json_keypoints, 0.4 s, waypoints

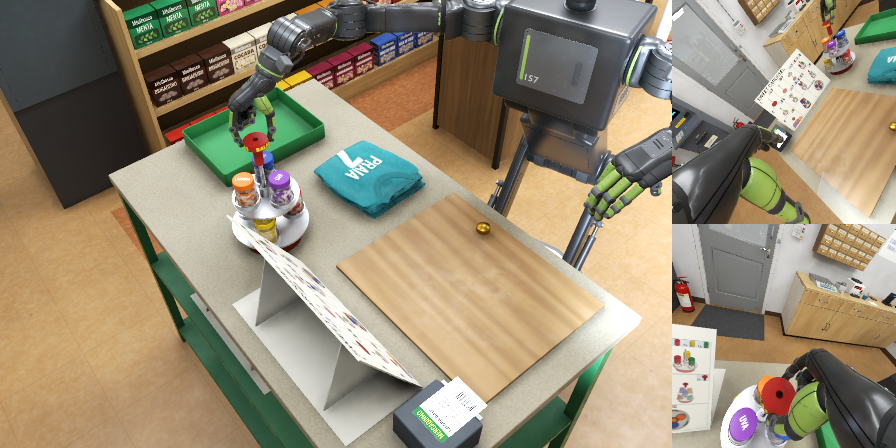R 617 -442 1116, 18 23 -96, 75 -67 -1, 32, tips 15 13 124, 16 76 125, 7 45 63, -10 42 56, -22 42 51. L 466 271 1202, -1 0 -100, -77 64 1, 96, tips 15 12 123, 21 -106 124, 4 -106 125, -13 -107 122, -28 -104 102. Base. Camera 1328 368 1955, -53 -44 -73, -60 80 -6
{"right": {"points": [595.0, -469.9, 1231.1, 597.7, -425.1, 1116.8, 636.6, -459.9, 1116.0], "thumb": [15.3, 13.4, 124.4], "index": [15.6, 75.8, 125.3], "middle": [6.5, 45.3, 62.7], "ring": [-10.4, 42.3, 56.1], "little": [-21.9, 41.7, 51.4]}, "left": {"points": [466.5, 270.3, 1322.1, 421.3, 307.8, 1202.5, 510.3, 233.4, 1201.8], "thumb": [15.0, 12.0, 123.1], "index": [21.1, -105.7, 124.2], "middle": [4.0, -106.2, 125.3], "ring": [-12.5, -106.9, 121.5], "little": [-28.1, -104.4, 102.2]}, "base": [0.0, 0.0, 0.000]}

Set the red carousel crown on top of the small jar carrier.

{"right": {"points": [594.7, -469.5, 1210.9, 603.0, -429.8, 1096.5, 630.7, -454.5, 1095.9], "thumb": [16.8, 29.3, 122.4], "index": [17.0, 60.6, 122.5], "middle": [6.6, 44.6, 62.3], "ring": [-10.6, 42.5, 55.9], "little": [-21.5, 41.7, 51.4]}, "left": {"points": [466.5, 270.6, 1322.1, 421.3, 307.9, 1202.4, 510.3, 233.5, 1201.8]}, "base": [0.1, 0.1, 0.000]}
